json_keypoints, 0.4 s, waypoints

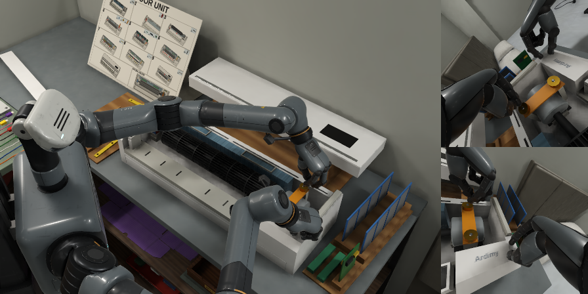R 614 -164 146, 3 17 -99, 97 -23 -1, 3, tips 17 33 123, 25 61 125, 6 44 75, -13 40 67. L 706 -31 159, 3 0 -100, -40 92 -2, 0, tips 12 -46 118, 23 -40 119, 6 -54 127, -13 -42 58. Base. Camera 172 -793 1165, 24 68 -69, 94 -33 0
{"right": {"points": [609.9, -183.9, 264.3, 602.7, -161.4, 146.1, 624.9, -166.7, 145.9], "thumb": [17.4, 33.1, 123.5], "index": [24.7, 60.9, 124.9], "middle": [5.6, 43.9, 75.0], "ring": [-13.1, 40.4, 66.8]}, "left": {"points": [702.7, -30.3, 279.4, 702.2, -21.7, 159.3, 710.2, -40.0, 159.6], "thumb": [12.2, -46.4, 118.0], "index": [22.9, -39.5, 119.4], "middle": [5.6, -54.5, 127.3], "ring": [-13.5, -42.1, 57.8]}, "base": [0.0, 0.0, 0.000]}

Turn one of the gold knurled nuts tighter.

{"right": {"points": [610.0, -184.0, 262.7, 601.9, -161.3, 144.6, 625.8, -167.0, 144.4], "thumb": [16.3, 31.0, 123.4], "index": [24.8, 61.5, 125.3], "middle": [5.6, 44.0, 75.4], "ring": [-13.2, 40.4, 66.9]}, "left": {"points": [666.3, -48.6, 283.6, 657.6, -26.4, 163.3, 681.8, -71.2, 164.0], "thumb": [14.1, -18.5, 120.5], "index": [25.9, -71.1, 125.7], "middle": [5.6, -71.7, 125.6], "ring": [-13.3, -40.3, 65.7]}}
